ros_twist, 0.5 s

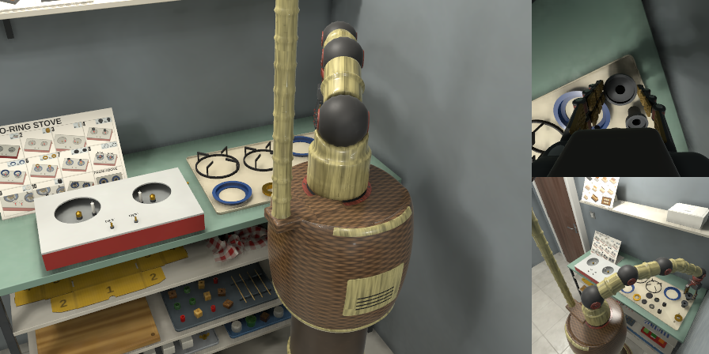R 734 -381 63, -1 0 -100, -39 -92 0, 66. Base. Camera -943 639 1079, 76 -34 -55, -40 -92 1

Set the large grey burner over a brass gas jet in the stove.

twist: {linear: {x: -0.022, y: 0.098, z: 0.096}, angular: {x: 0.00, y: 0.00, z: -0.02}}
gripper: {position: 0.055}
cmd_vel: {linear: {x: 0.000, y: 0.000}, angular: {z: 0.000}}
